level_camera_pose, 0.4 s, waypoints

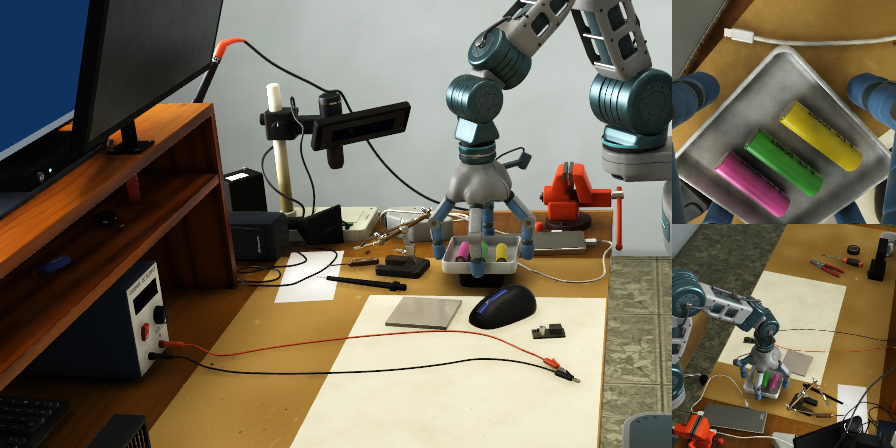R 179 707 1744, 0 100 0, -24 0 -97, 126, tips 0 -73 158, 72 0 158, 0 72 158, -72 0 158. Camera 760, -3 34 94, 100 10 0
R545677686500600500476500403126t500500500i500500500m500500500r500500500

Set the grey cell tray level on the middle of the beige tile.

R545677686500600500476500403115t500508500i495500500m500495500r505500500
